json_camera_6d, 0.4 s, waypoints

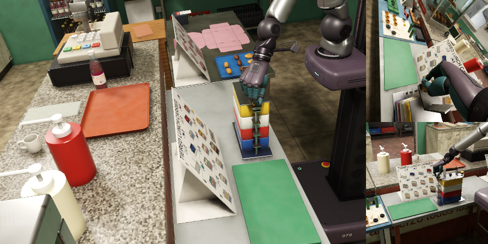R 252 -67 1142, 14 82 56, -60 52 -61, 0, tips 24 51 118, 17 54 124, 7 45 63, -10 43 55, -22 42 51. Base. Camera 872, -13 -82 -56
{"arm": {"position": [0.252, -0.067, 1.142], "rotation": [0.789, 0.254, -0.560, -0.600, 0.518, -0.610], "gripper": 0.000, "thumb": [0.024, 0.051, 0.118], "index": [0.017, 0.054, 0.124], "middle": [0.007, 0.045, 0.063], "ring": [-0.010, 0.043, 0.055], "little": [-0.022, 0.042, 0.051]}, "base": [0.000, 0.000, 0.000]}

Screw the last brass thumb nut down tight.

{"arm": {"position": [0.249, -0.071, 1.150], "rotation": [0.831, 0.223, -0.510, -0.541, 0.536, -0.648], "gripper": 0.007, "thumb": [0.015, 0.027, 0.124], "index": [0.016, 0.066, 0.125], "middle": [0.007, 0.043, 0.071], "ring": [-0.010, 0.041, 0.062], "little": [-0.021, 0.040, 0.056]}, "base": [0.000, 0.000, 0.000]}
